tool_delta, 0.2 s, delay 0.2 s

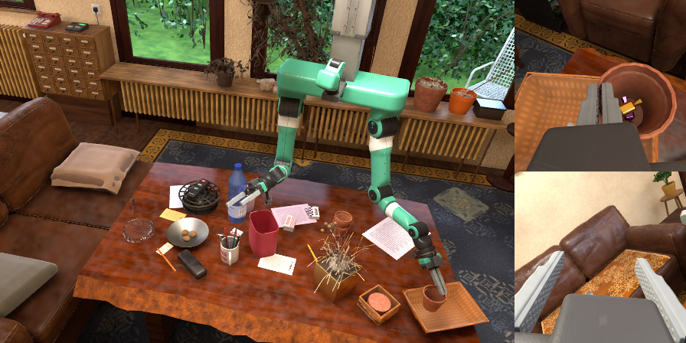R -34 1000 1156, -66 2 -75, -61 58 55, 80. L 773 1241 966, 33 61 -72, -92 3 -40, 3. Base. Camera 1417, 3 59 81, 100 -5 0

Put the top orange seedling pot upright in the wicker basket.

R500500500 L458452524506496483501 B500500500
